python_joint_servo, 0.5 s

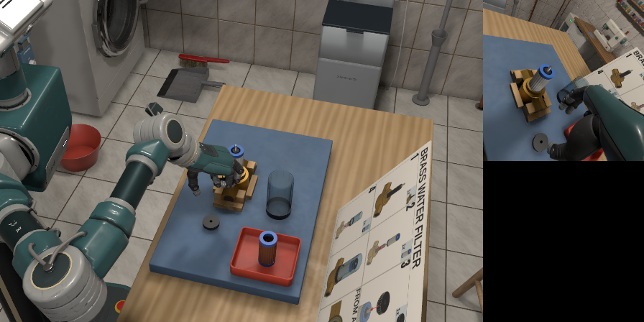R joints 103 45 -86 125 -104 71 -127, 459 -15 145, 1 1 -100, 85 53 1, 57, tips 16 11 124, 24 82 125, 7 82 125, -10 41 66, -21 39 60. Torso joints 605. Camera 629 -849 1061, -9 70 -70, 99 15 1
arm.servo_j([1.798, 0.790, -1.498, 2.190, -1.815, 1.246, -2.221])
arm.gripper.move(0.057)
arm.move_thumb(0.016, 0.011, 0.124)
arm.move_index(0.024, 0.082, 0.125)
arm.move_middle(0.007, 0.082, 0.125)
arm.move_ring(-0.010, 0.041, 0.066)
arm.move_little(-0.021, 0.039, 0.060)
torso.move(0.605)

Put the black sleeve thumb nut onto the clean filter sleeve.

arm.servo_j([1.687, 0.875, -1.583, 2.250, -1.945, 1.123, -2.286])
arm.move_little(-0.021, 0.039, 0.059)
